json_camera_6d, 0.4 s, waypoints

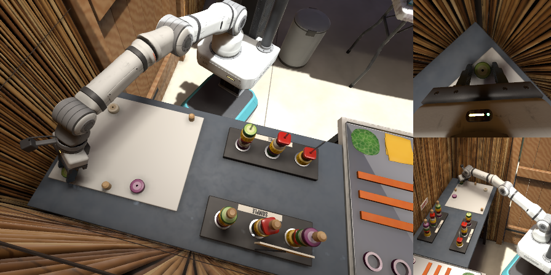R -410 99 631, -47 66 58, -62 -72 31, 46. Camera 665, 6 -45 -89
{"arm": {"position": [-0.410, 0.099, 0.631], "rotation": [-0.629, 0.213, -0.748, -0.618, -0.721, 0.314], "gripper": 0.046}}

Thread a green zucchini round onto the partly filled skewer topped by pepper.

{"arm": {"position": [-0.410, 0.100, 0.635], "rotation": [-0.628, 0.212, -0.749, -0.618, -0.720, 0.315], "gripper": 0.040}}
